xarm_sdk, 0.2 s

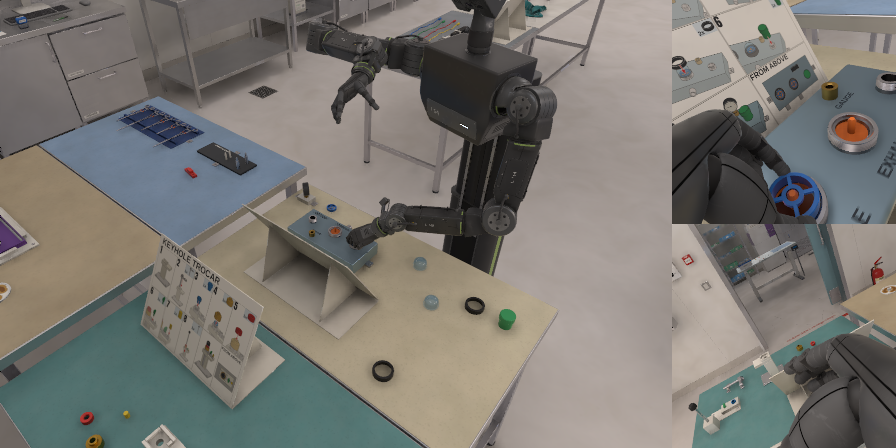R 440 -43 582, 28 85 -45, 92 -37 -11, 81, tips 13 -10 103, 18 89 104, 3 90 105, -11 90 102, -24 88 86. L 394 -99 76, -15 -48 -86, -96 29 0, 22, tips 13 -15 105, 12 -62 105, 6 -37 57, -8 -35 51, -18 -34 46. Base. Camera 1136 841 1154, -44 -63 -64, -81 59 -2
right.set_servo_cartesian([439.7, -43.3, 581.8, -166.1, -62.1, 55.9])
right.set_gripper_position(850)
right.move_thumb(12.5, -10.4, 103.3)
right.move_index(17.8, 89.0, 104.3)
right.move_middle(3.3, 89.6, 105.3)
right.move_ring(-10.5, 89.9, 102.2)
right.move_little(-23.6, 87.9, 85.8)
left.set_servo_cartesian([393.5, -99.1, 75.8, 179.8, -30.2, -106.9])
left.set_gripper_position(233)
left.move_thumb(12.8, -14.9, 104.6)
left.move_index(12.1, -62.0, 105.2)
left.move_middle(5.6, -37.1, 57.3)
left.move_ring(-8.5, -35.0, 51.0)
left.move_little(-17.6, -33.9, 45.8)
base.move(0.0, 0.0, 0.0)

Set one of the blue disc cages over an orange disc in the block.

right.set_servo_cartesian([439.8, -43.1, 581.8, -166.1, -62.1, 55.9])
left.set_servo_cartesian([393.6, -99.1, 76.0, 179.8, -30.2, -106.9])
left.set_gripper_position(75)
left.move_thumb(12.4, -18.8, 104.1)
left.move_index(13.4, -58.0, 104.4)
left.move_middle(5.5, -37.1, 57.2)
left.move_ring(-8.6, -34.3, 51.7)
left.move_little(-17.6, -33.4, 46.1)
base.move(0.0, -0.1, 0.0)
